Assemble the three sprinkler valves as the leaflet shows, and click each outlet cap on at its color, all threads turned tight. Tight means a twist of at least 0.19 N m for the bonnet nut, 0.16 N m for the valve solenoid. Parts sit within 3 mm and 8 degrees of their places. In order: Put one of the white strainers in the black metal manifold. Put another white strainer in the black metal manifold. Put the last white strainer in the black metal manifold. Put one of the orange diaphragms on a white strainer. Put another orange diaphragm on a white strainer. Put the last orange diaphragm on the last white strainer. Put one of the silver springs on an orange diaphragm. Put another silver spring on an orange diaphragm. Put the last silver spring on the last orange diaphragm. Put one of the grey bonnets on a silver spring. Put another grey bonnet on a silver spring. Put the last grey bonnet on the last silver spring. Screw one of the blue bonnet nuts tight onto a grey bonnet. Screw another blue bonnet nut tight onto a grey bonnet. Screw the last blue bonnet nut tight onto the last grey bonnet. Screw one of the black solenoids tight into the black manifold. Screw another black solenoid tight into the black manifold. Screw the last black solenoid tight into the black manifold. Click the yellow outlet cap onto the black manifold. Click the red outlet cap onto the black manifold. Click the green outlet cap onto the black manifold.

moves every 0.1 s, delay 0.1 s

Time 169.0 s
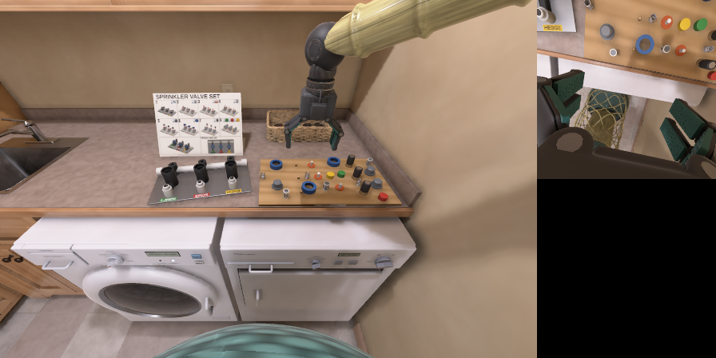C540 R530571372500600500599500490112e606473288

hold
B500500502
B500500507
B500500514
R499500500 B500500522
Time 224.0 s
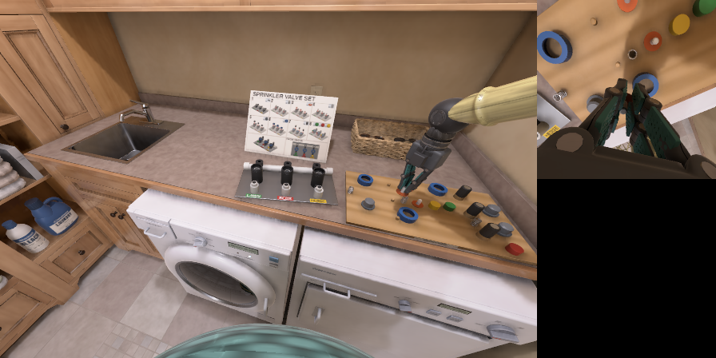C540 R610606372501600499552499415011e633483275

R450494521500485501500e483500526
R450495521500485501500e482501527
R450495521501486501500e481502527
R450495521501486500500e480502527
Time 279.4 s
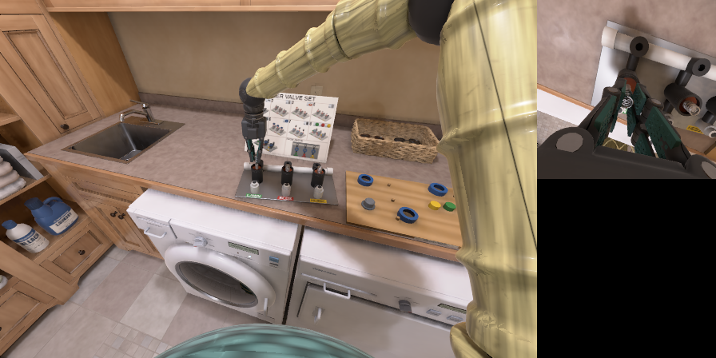C540 R488604411500600500599500489014e557493328

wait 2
R500500500
hold
R501500500
hold
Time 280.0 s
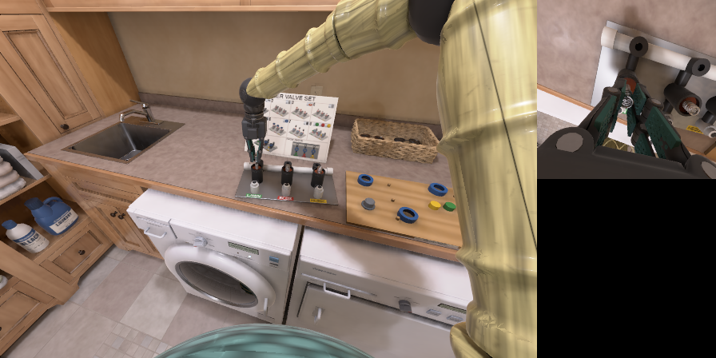C540 R489604411500600500599500489014e557493328

hold
hold
R499504499
R499508499
R500511500
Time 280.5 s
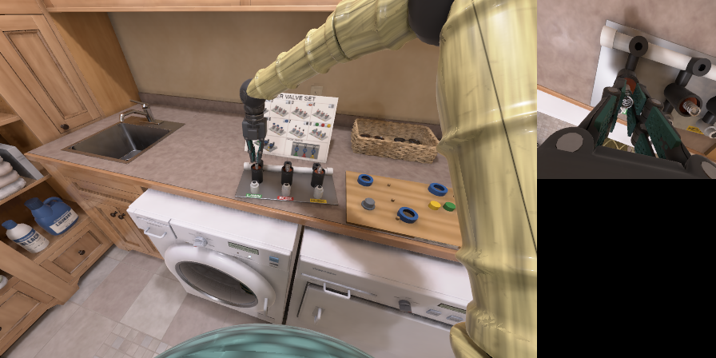C540 R489605410500600500599500489014e557493328

R500512500
R500512500
R500511500
R500509500
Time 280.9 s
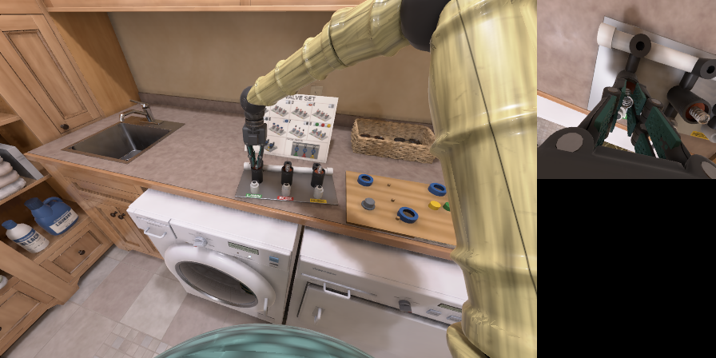C540 R489611411500600500599500489014e556495330

R500507500
hold
hold
hold
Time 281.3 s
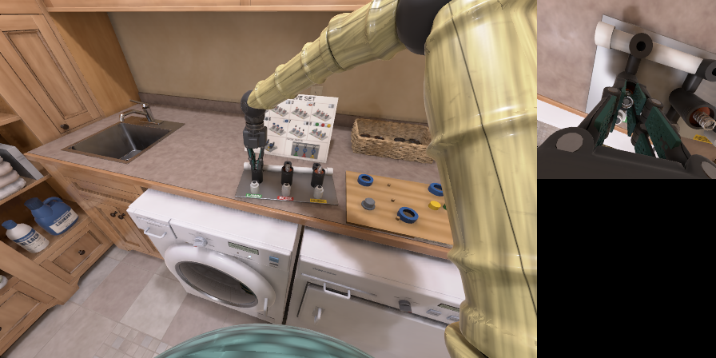C540 R489613411500600500599500489014e556496330

R500500499500500500512
hold
hold
hold
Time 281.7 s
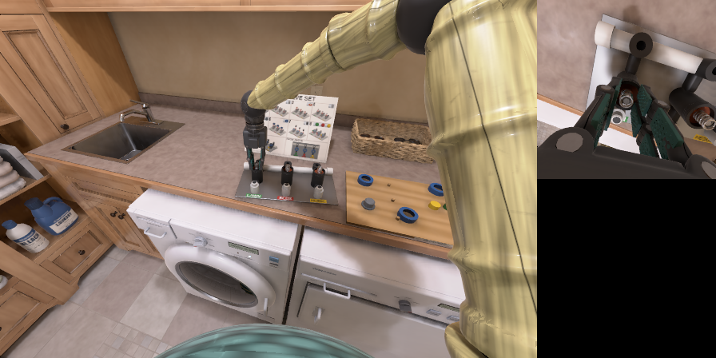C540 R489613410500600500599500489026e556496330

R499496500
R499489500
R502483499e506494495
R505478498e510491493
R515478495500500500521e515488489
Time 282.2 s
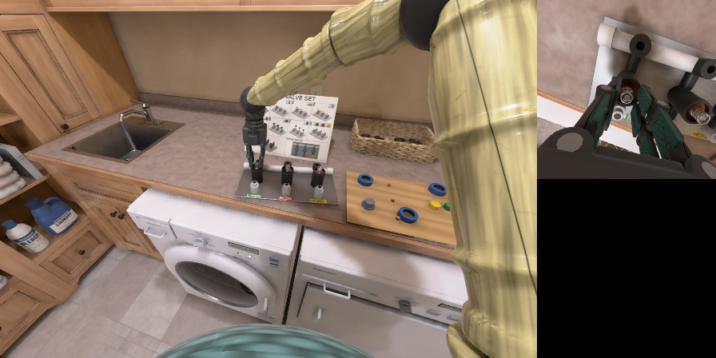C540 R489609410500600500599500489026e557494329

R527482490e523485485
R538490485e531485484
R546494483e536485482
R549499482e538488482
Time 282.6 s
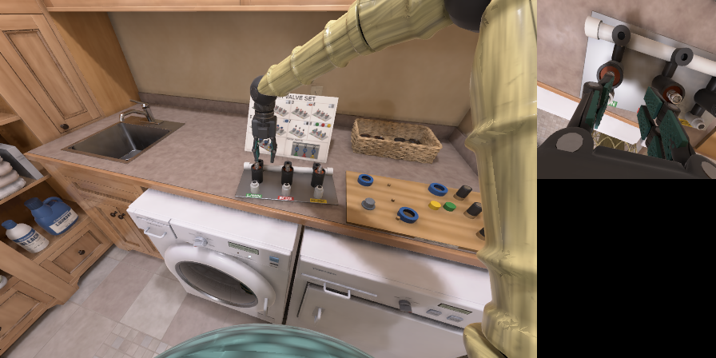C540 R502602405500600500599500489047e570487321

R548501481e537490481
R548502481e536491481
R549502482e536492480
R549503482e536494480
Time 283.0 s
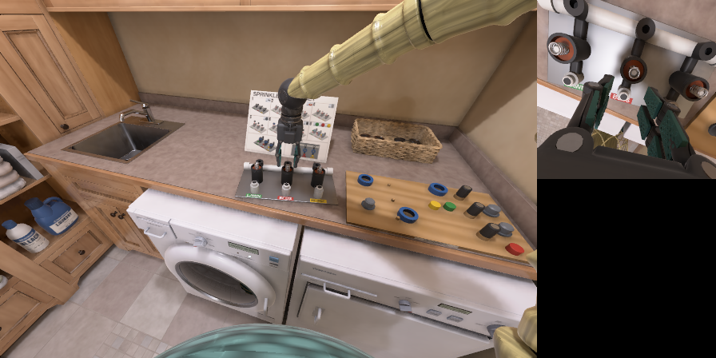C540 R521602398500600500599500489047e583483315

R549504481e535496479
R549505481e534497479
R548505482e534498479
R548506482e533499479
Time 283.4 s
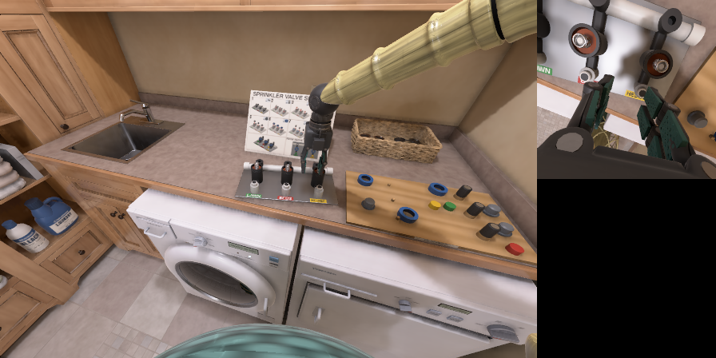C540 R545604389500600500599500489047e602481303

R548507482e532501478
R548508482e532502478
R548507482e532503477
R546508482e530504478
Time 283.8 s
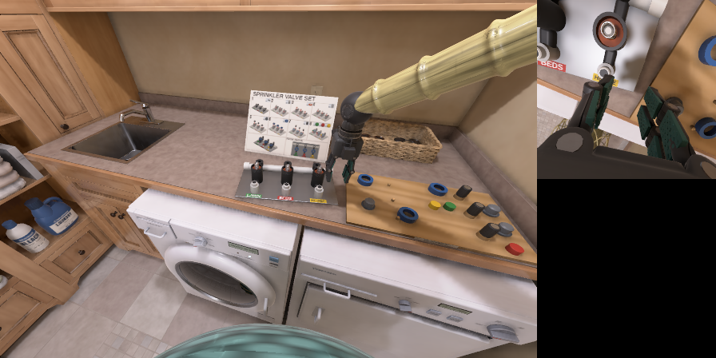C540 R563607382500600500599500489047e613482296

R544510483e527505479
R539511486e524506482
R533512488e520507486
R526513490
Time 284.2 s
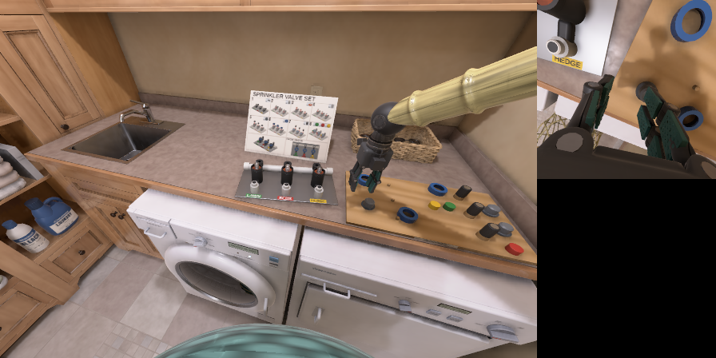C540 R584612374499600500599501489047e628485285

R518515493
R511513495
R505510498
R501506499
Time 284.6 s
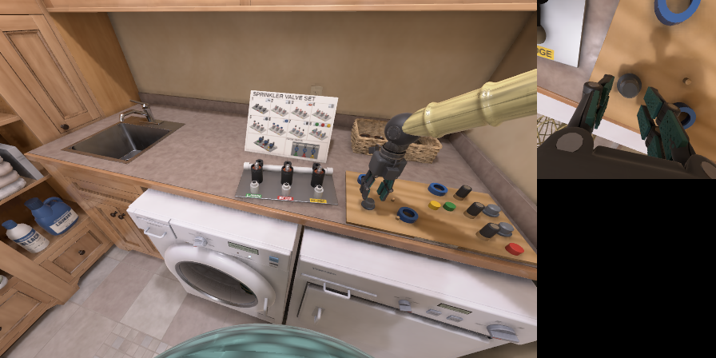C540 R591618371500600500599500489047e631487284

hold
R499500500
hold
hold
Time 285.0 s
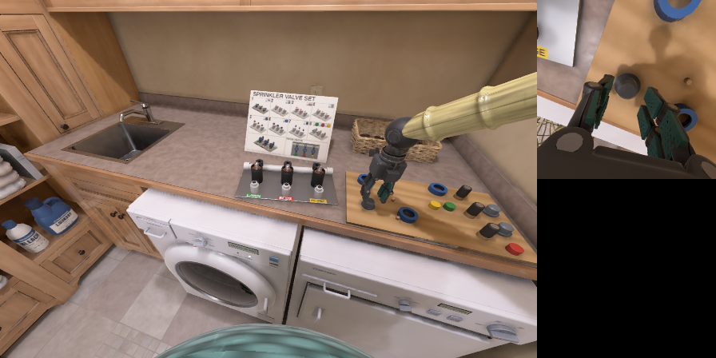C540 R591619371500600500599500489047e631487285

hold
R499499500
R498499500
hold
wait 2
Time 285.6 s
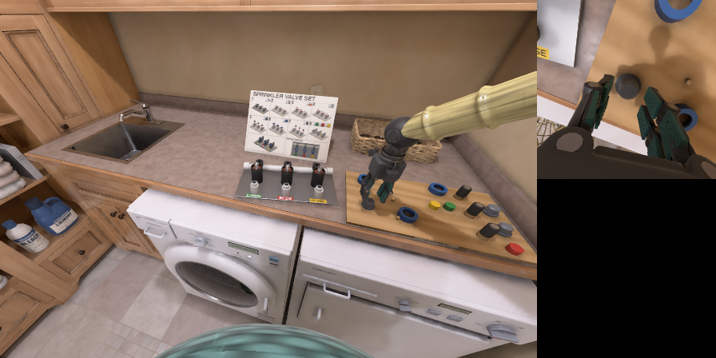C540 R591619371500600500599500489047e630487285

R501506501
R502512502
R501517502e502508509
R500518501e502508510
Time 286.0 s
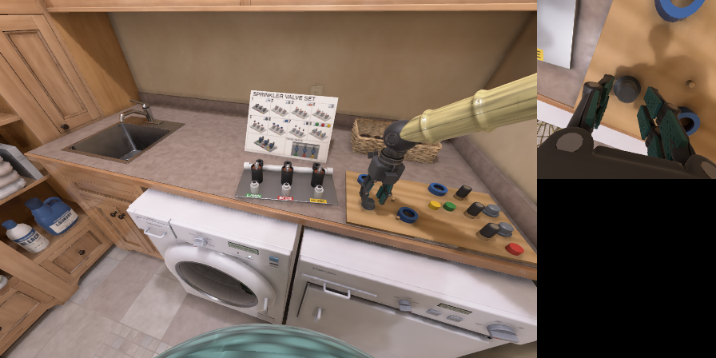C540 R592622372500600500599500489047e630488287

R500514500
R500508500
R499504500
hold
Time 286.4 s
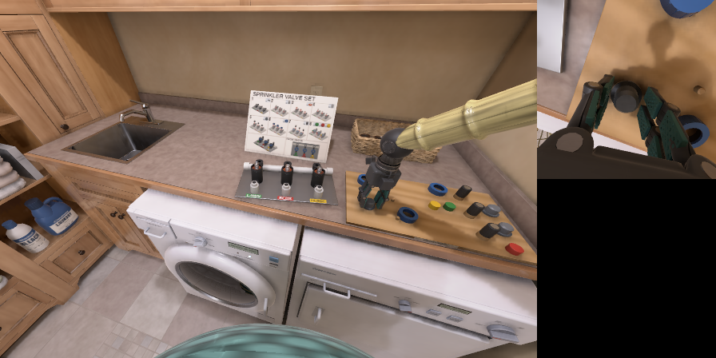C540 R592628372500600500599500489047e631491290

hold
R500499500500500500460
R500499500500500500460
R500500500500500500460
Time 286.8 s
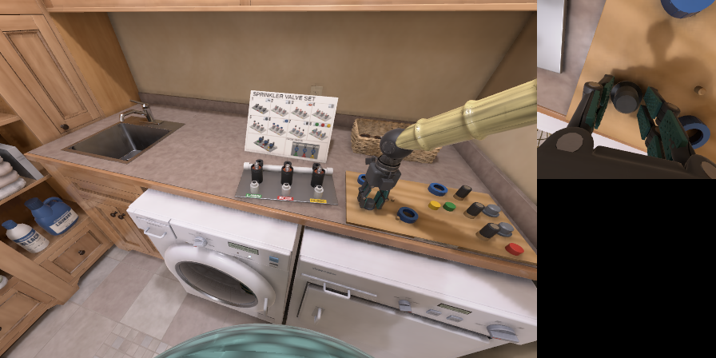C540 R592628372500600500599500489041e630491291

R500500499500500500468
hold
hold
R499500500
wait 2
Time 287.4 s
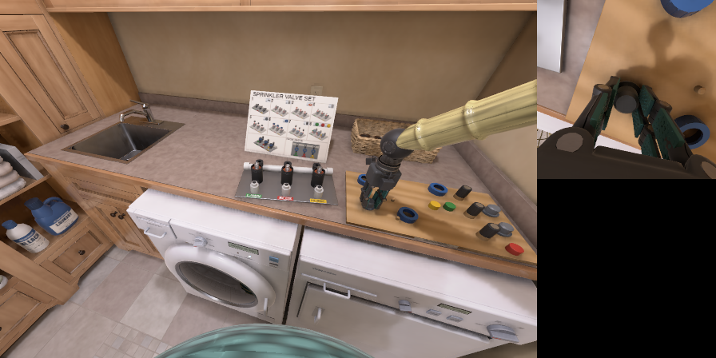C540 R592628372500600500599500489031e630491290

R500493500
R499484500
R497475501
R492469503e499491488
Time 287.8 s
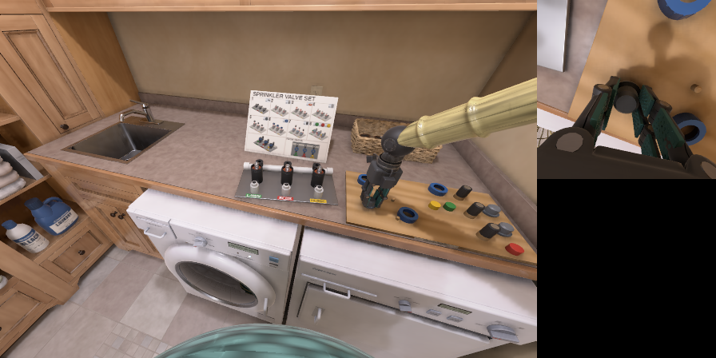C540 R591623372500600500599500489031e630488287

R480469509e491490497
R467473516e480490509
R457478521e473491518
R453482522e471493521
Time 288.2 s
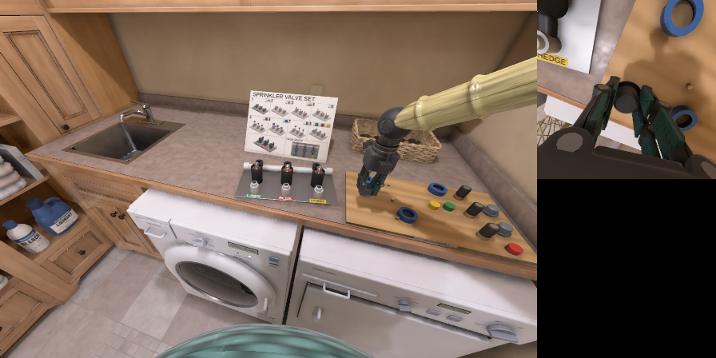C540 R584612376500600500599500488031e626485288

R453485522e470495523
R453486522e469497523
R452487524e468498523
R450488524e467499523
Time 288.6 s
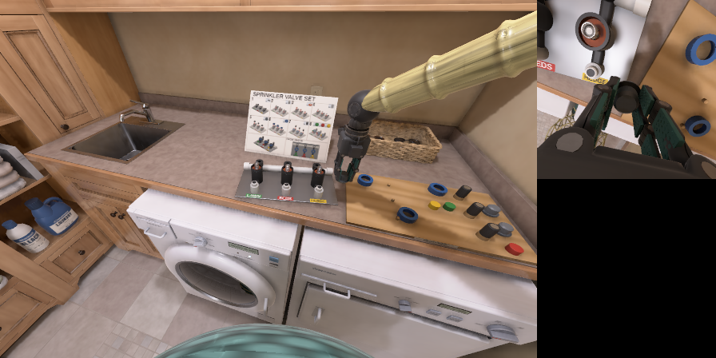C540 R564605385500600499599499489031e612483297

R450488523e466500523
R451490523e466502522
R453491523e467504521
R455493522e468505521
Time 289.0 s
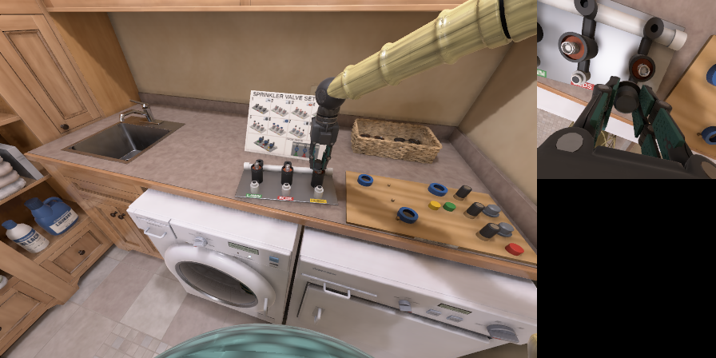C540 R540599397501600499599499489031e593483310

R459496519e471505519
R465500516e475507517
R474506512
R483511509
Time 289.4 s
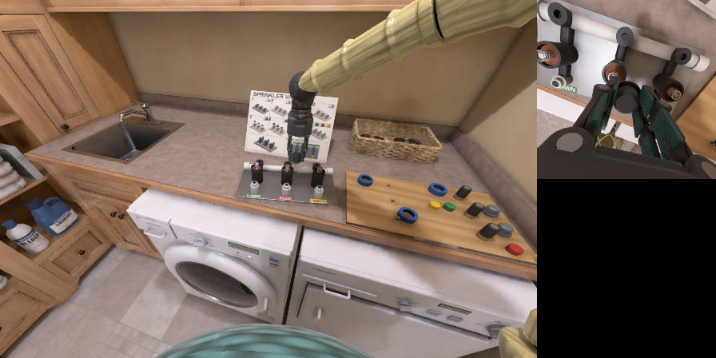C540 R525598404501600499599499488031e584485316

R491511505
R497508502
R500504499
R500501499
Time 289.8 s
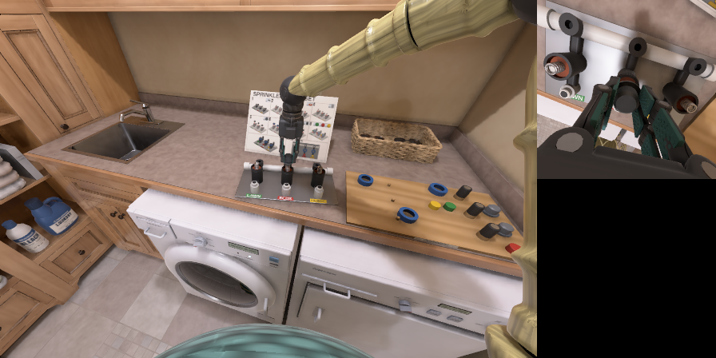C540 R520603407500600500599500489031e580488320

hold
hold
R500505500
R500510500
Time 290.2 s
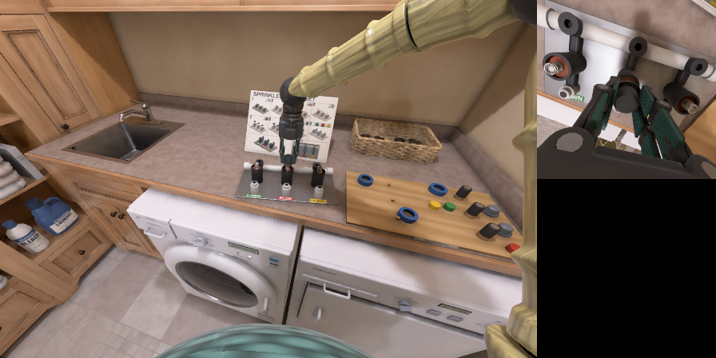C540 R520603407500600500599500489031e580488320

R500512500
R500511500
R500511500
R500511500
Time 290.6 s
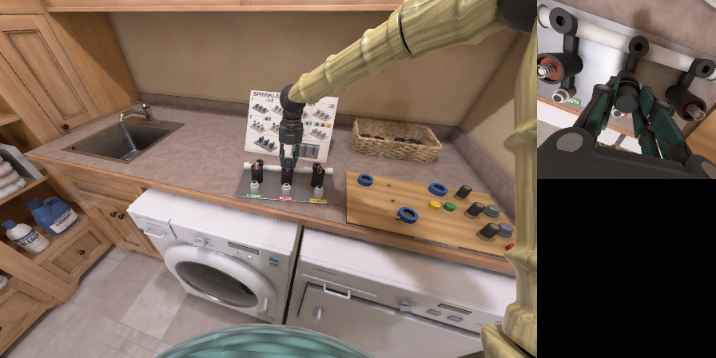C540 R520608407500600500599500489031e579489322

R499510500
R499507500e502504503
R499503499
R500501499
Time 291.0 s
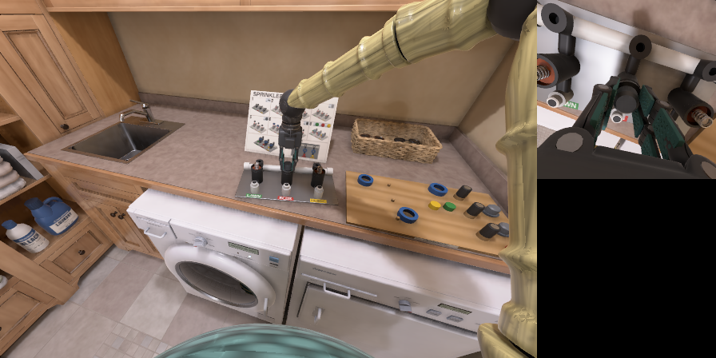C540 R520612407500600500599500489031e579491324

hold
hold
R500501500500500500511
hold
hold
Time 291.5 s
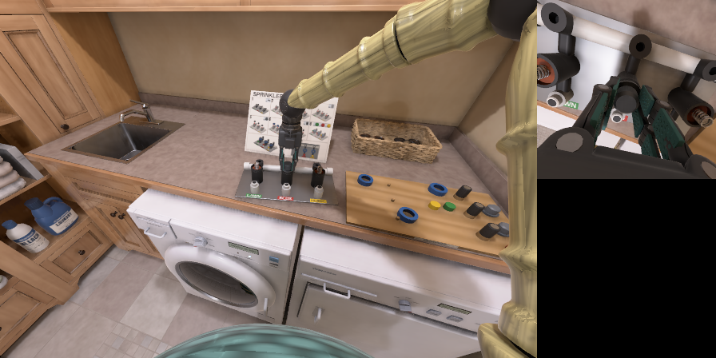C540 R520612407500600500599500489034e579492324

hold
R500496499
R500489499
R499484500
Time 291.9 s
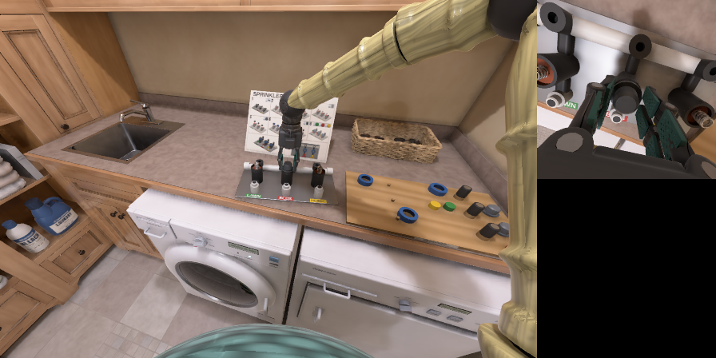C540 R520611407500600500599500489042e579491323

R499483500
R503487499500501500500
R511491498500503500500
R523495495500506500505e515494490
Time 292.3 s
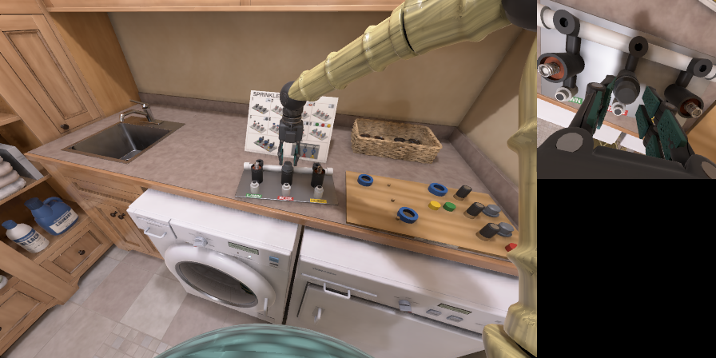C540 R520605407500600500599500488042e579488321

R535497492500510500500e522493486
R546498490500513500500e525491483
R551499488500514500500e526491480
R553501488500515500500e526492479
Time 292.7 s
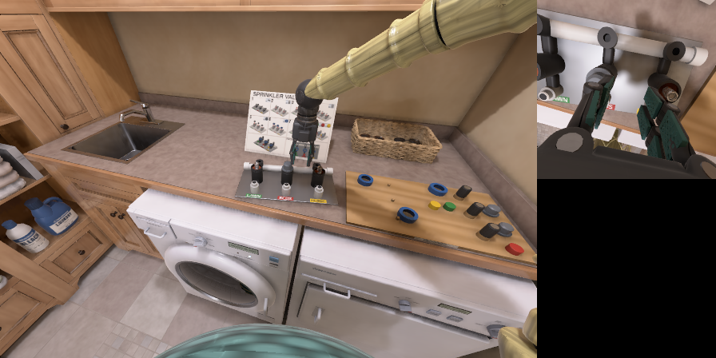C540 R534604404500600500597500474047e588485315

R554501488500515499500e526493480
R555501488499515499500
R554502488499515500500
R554502487500515500500e523496479
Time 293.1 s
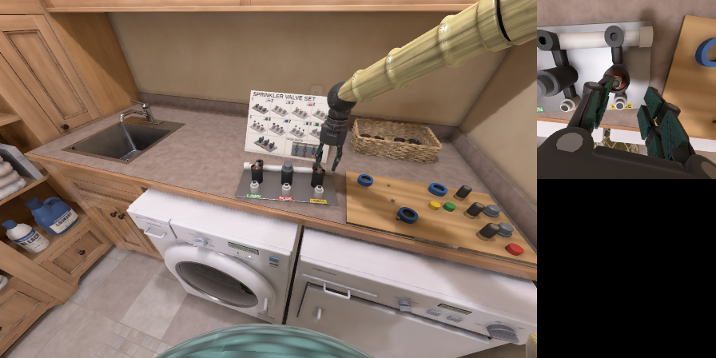C540 R558604399500600500588500453047e599482306

R555501487500515499500e522496479
R554502487500515499500e521497481
R553502488500516499500e519498482
R552502488499516499500e518499483
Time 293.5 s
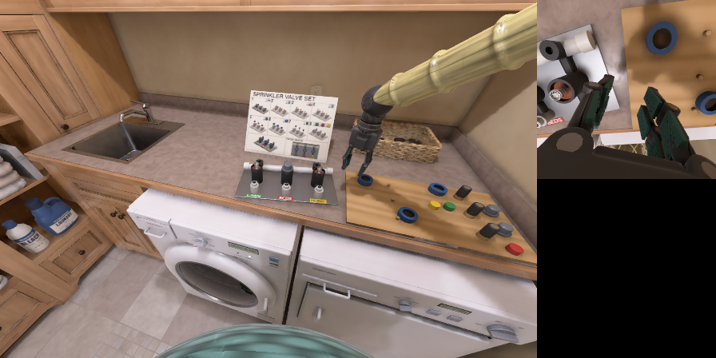C540 R582605393499600500576501435047e610481297

R551501488499516499500e516499484
R551502488500516499500e515499484
R552502488500517499500e515500484
R553503487500517499500
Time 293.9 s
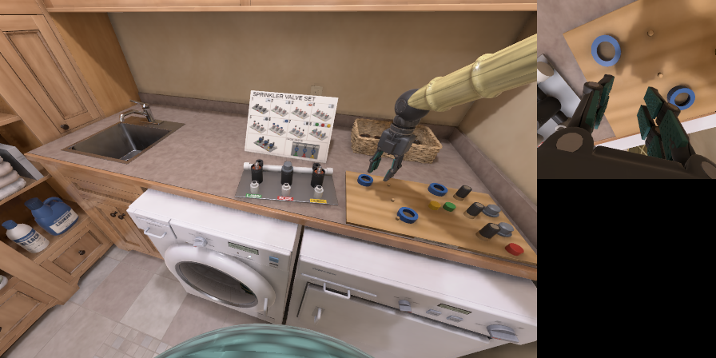C540 R604606387500600500558500418047e618481289

R553503486500517499500
R553503486500517500500e515503486
R553503486499516500500e517505487
R554503487499516499500e515505489
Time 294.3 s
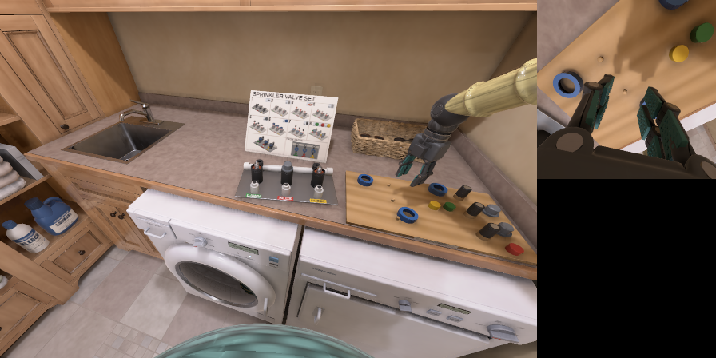C540 R631608381499600500532501405047e627482281

R554502487500517499500e513505490
R553502487500517499500e513506491
R553503486500516499500e513507492
R553504487500516499500e513508494
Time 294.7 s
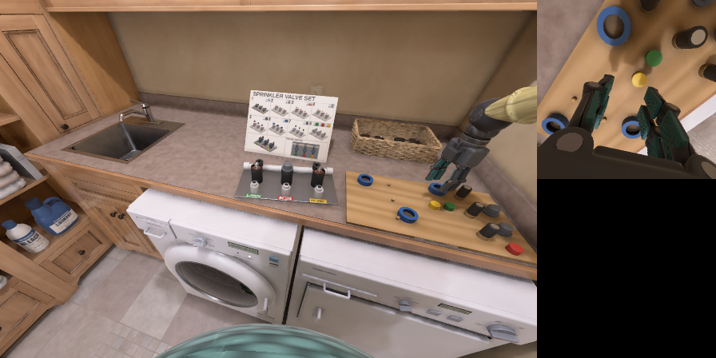C540 R654609375499600500507500400047e634485276

R553505487500516499500e514509495
R552505487500516499500e514510497
R551506487500516500500e513512498
R547507488500514499500e512513500
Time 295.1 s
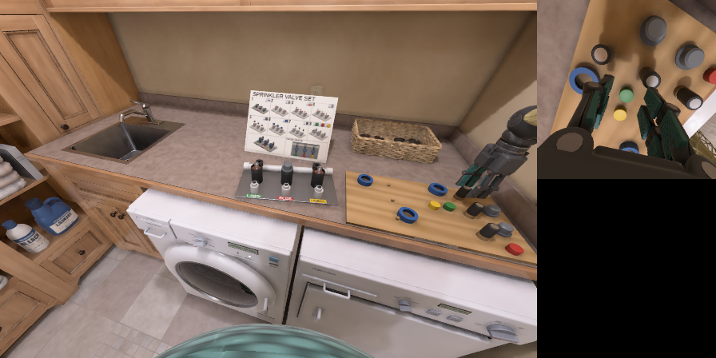C540 R675611369500600500486500401047e639489274

R540509490500513499500e512513501
R532510492500510499500e510511503
R524511493500508499500e508510504
R516510496499505498500e504507505
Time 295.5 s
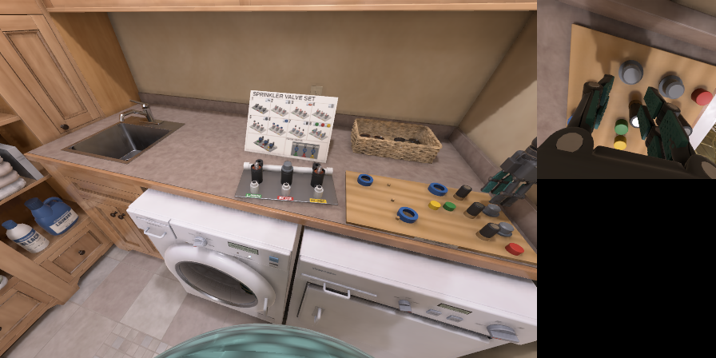C540 R693615365499600500467500406047e644494274

R508508498e501504505
R502505499500501499500
hold
hold
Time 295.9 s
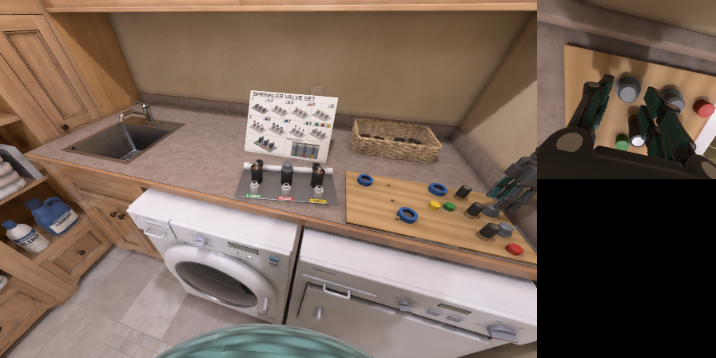C540 R698619363501600500462500407047e646497276

hold
hold
R498506499
R497512499
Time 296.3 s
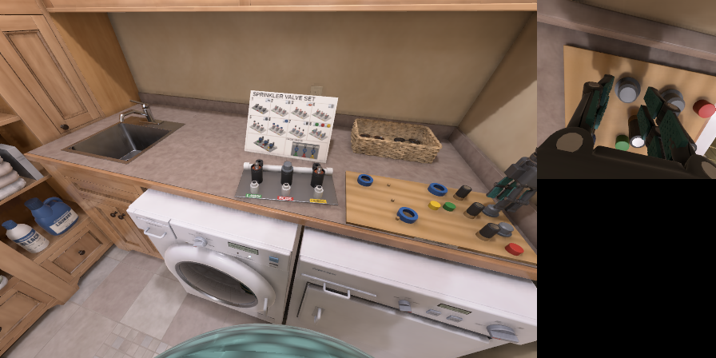C540 R698620363501600500462500407047e646497276

R497516499
R498516500
R499512499
R499507499
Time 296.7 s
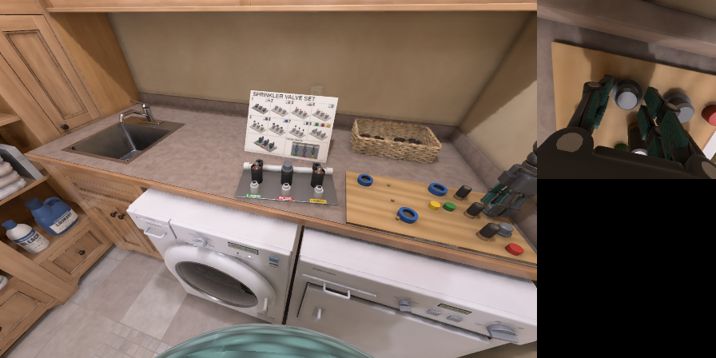C540 R697627363501600499462500407047e646499279

R499503500
hold
hold
R500499499500500500460
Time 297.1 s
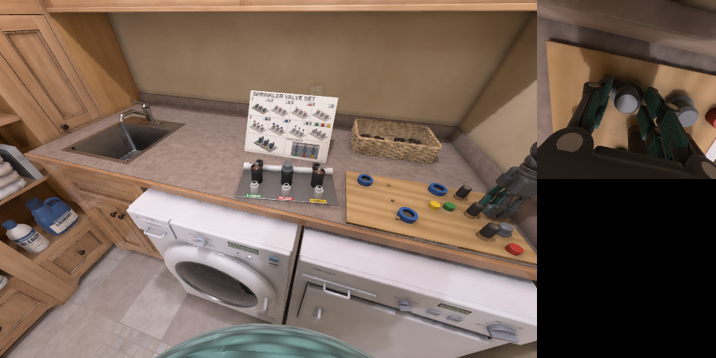C540 R697628363501600500462500407047e647500279

R499499499500500500460
R499499500500500500460
hold
hold
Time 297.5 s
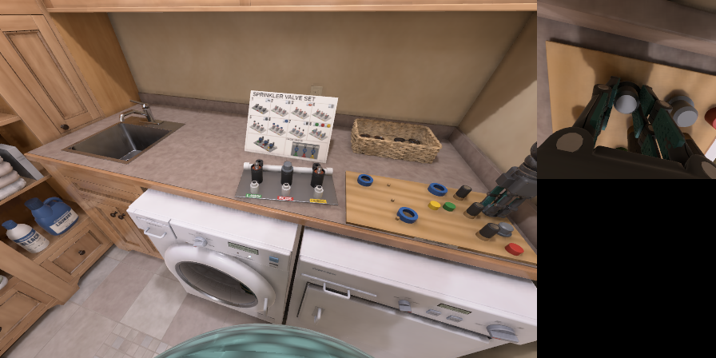C540 R697628363501600499462500407031e647500279

hold
hold
hold
R499498499
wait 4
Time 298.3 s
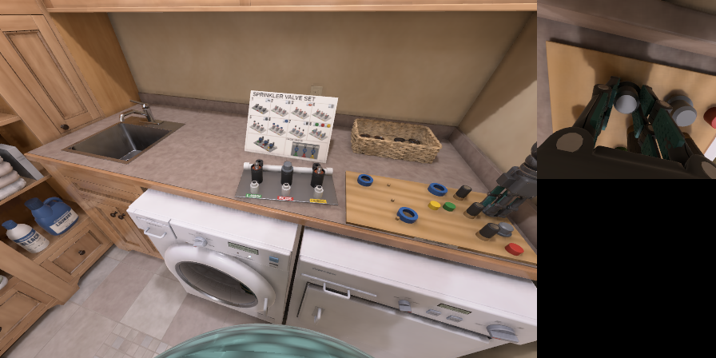C540 R697628363501600500462500407031e647500279

R499492500
R499484500e498494493
R496475500500499500500e497491490
R492470501500497501500
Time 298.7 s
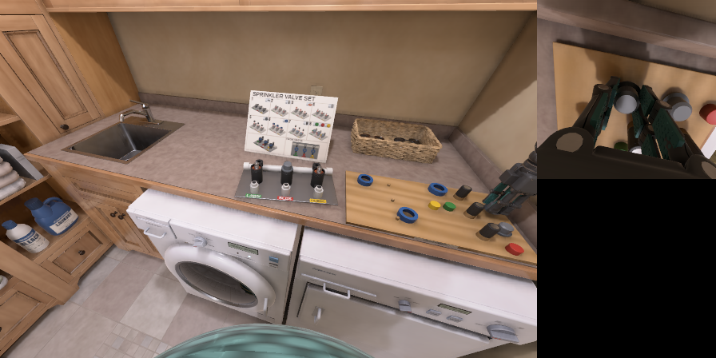C540 R696622363501600500463500407031e646497276

R480470506500492501500
R466474511500486500500
R455480514500481500500e487485496
R450484514500479500500e490488496
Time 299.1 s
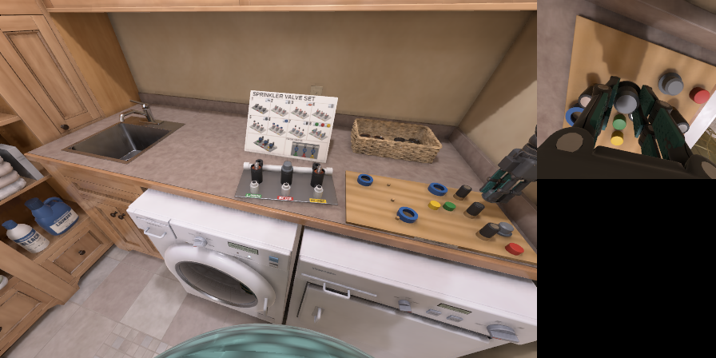C540 R686612366501600500477500403031e642492274

R449489514500479500500e490490500
R449493515500479501500e491492503
R448495516500478501500e491494505
R447494516500478501500e491495506
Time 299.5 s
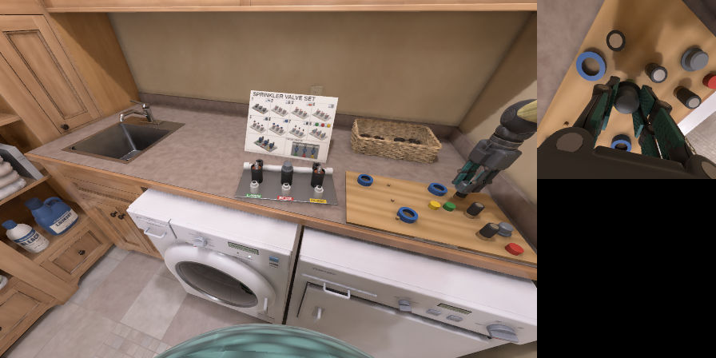C540 R664608373500600500509500400031e637487274

R447494516500478500500e491496507
R448494515500478500500e491497508
R448496514500478501500e491498509
R448497514500478501500e492499511
